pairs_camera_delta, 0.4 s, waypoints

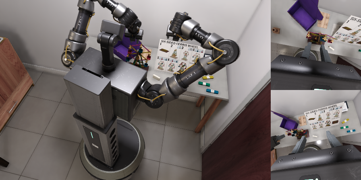R 232 -306 1156, 7 6 100, 98 20 -8, 69. L -5 -326 1313, 4 25 97, 98 20 -9, 30. Base. Camera 1174, 5 -60 -80

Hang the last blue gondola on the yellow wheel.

R: position x=+0 y=+0 z=+0 | L: position x=-64 y=-15 z=-54 rotation rx=-0.5 ry=-0.1 rz=+0.1 grip=+39 | base forward=+0 left=+0 turn_left=+0.0
